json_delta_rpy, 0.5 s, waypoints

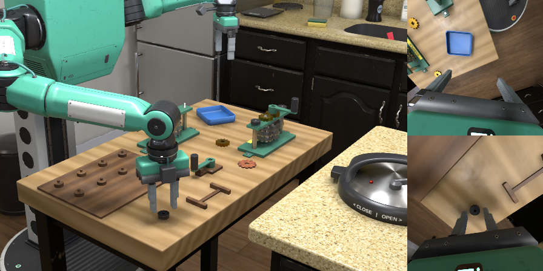R 743 -343 37, 0 0 -100, 51 86 1, 38. L 436 329 203, 1 -1 -100, -82 58 -2, 110. Base. Camera 1488 -1197 699, -55 74 -40, 80 60 1

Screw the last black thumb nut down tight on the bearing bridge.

{"right": {"position": {"x": -0.3, "y": -0.1, "z": -19.5}, "rotation": {"roll": 0.1, "pitch": 0.0, "yaw": 0.3}}, "left": {"position": {"x": 0.2, "y": 0.1, "z": -0.1}}, "base": {"forward": -0.4, "left": 0.4, "turn_left": 0.0}}
